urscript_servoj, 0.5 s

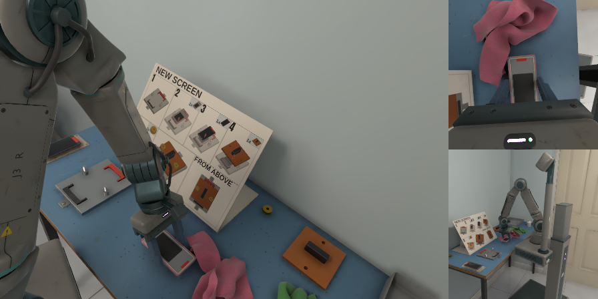R joints -41 23 -12 138 -34 29 -44, 367 91 39, 9 -35 -93, -96 -26 0, 58. Torso joints 476. Camera 171 -240 673, 52 56 -64, 80 -57 15
servoj([-0.7146, 0.3931, -0.2030, 2.4133, -0.5883, 0.5130, -0.7761])
rq_move(120)
set_torso([0.476])

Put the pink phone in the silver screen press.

servoj([-0.8327, 0.1863, 0.0047, 2.3896, -0.6444, 0.6447, -1.0859])
rq_move(143)
